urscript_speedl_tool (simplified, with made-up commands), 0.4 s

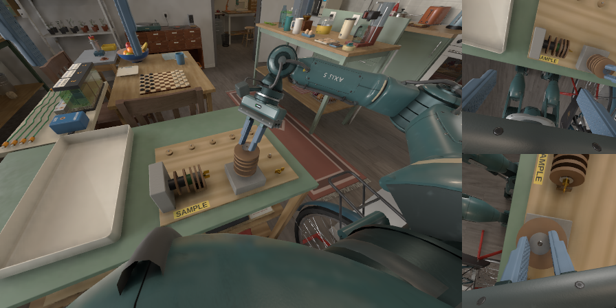R 47 306 332, -32 89 -31, -69 0 72, 27. L -196 60 254, 0 100 0, 93 0 37, 110. Base. Head -22 46. Camera 483, 0 73 69, 100 0 0

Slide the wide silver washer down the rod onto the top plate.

right: speedl(in_tool([-0.010, 0.001, 0.019, 0.00, 0.00, 0.00]), a=5)
right: rq_move(160)
left: speedl(in_tool([0.000, 0.000, 0.000, 0.00, 0.00, 0.00]), a=5)
left: rq_move(0)
set_base([0.000, 0.000, 0.000])
set_head([0.00, 0.00])
